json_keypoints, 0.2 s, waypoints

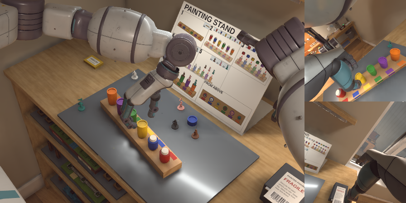R 705 -207 400, 12 1 -99, 99 -10 12, 119, tips 21 -14 152, 30 130 154, 6 130 155. L 566 179 125, 0 0 -100, 99 -17 0, 45, tips 22 -25 153, 34 -91 155, 9 -91 154. Camera 55 -473 997, 46 55 -70, 76 -64 0
{"right": {"points": [690.3, -207.9, 519.0, 636.5, -199.9, 391.5, 773.7, -214.2, 408.4], "thumb": [21.3, -13.6, 151.9], "index": [29.9, 129.6, 153.6], "middle": [5.8, 130.3, 154.5]}, "left": {"points": [566.2, 178.8, 245.2, 598.3, 173.9, 125.1, 533.8, 184.8, 125.2], "thumb": [21.7, -25.4, 153.3], "index": [33.6, -91.1, 154.8], "middle": [9.0, -91.3, 154.4]}}

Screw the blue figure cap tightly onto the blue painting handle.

{"right": {"points": [691.1, -207.3, 518.7, 636.6, -200.2, 391.4, 774.0, -213.1, 407.6], "thumb": [21.2, -13.5, 151.9], "index": [30.0, 129.5, 153.6], "middle": [5.7, 130.2, 154.5]}, "left": {"points": [605.4, 170.2, 259.9, 639.5, 184.0, 139.6, 569.7, 156.1, 140.2], "thumb": [21.8, -19.8, 153.3], "index": [33.6, -95.8, 154.7], "middle": [9.0, -95.9, 154.4]}}
